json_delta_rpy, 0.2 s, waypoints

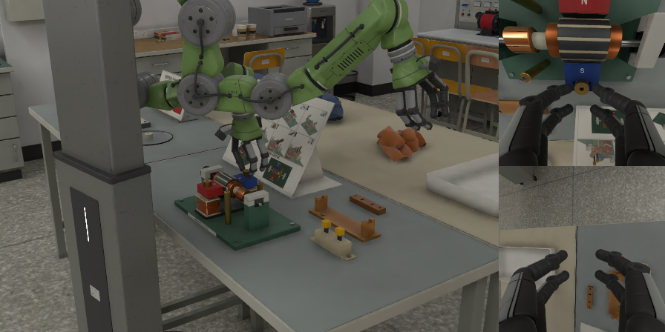R 374 -614 1122, 25 -35 -90, -94 15 -32, 41, tips 19 -29 147, 18 29 147, -18 29 147, -18 -29 147. L 259 -151 921, 15 -3 -99, 21 98 0, 28, tips 19 22 147, 18 -22 147, -18 -21 147, -18 22 146. Base. Camera -820 -1282 1488, 65 68 -34, 72 -69 -2

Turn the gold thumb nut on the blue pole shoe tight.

{"right": {"position": {"x": 0.1, "y": 0.2, "z": 0.1}, "thumb": {"thumb_x": 0.0, "thumb_y": 0.7, "thumb_z": 0.0}, "index": {"index_x": 0.0, "index_y": 0.3, "index_z": 0.1}, "middle": {"middle_x": 0.0, "middle_y": 0.2, "middle_z": 0.1}, "ring": {"ring_x": 0.0, "ring_y": -0.3, "ring_z": 0.1}}, "left": {"position": {"x": -0.1, "y": 8.4, "z": -0.5}, "rotation": {"roll": -0.3, "pitch": 0.4, "yaw": 28.5}, "thumb": {"thumb_x": 0.0, "thumb_y": -0.1, "thumb_z": 0.0}, "index": {"index_x": 0.0, "index_y": -0.6, "index_z": 0.0}, "middle": {"middle_x": 0.0, "middle_y": -0.1, "middle_z": 0.1}, "ring": {"ring_x": 0.0, "ring_y": -0.4, "ring_z": 0.3}}}
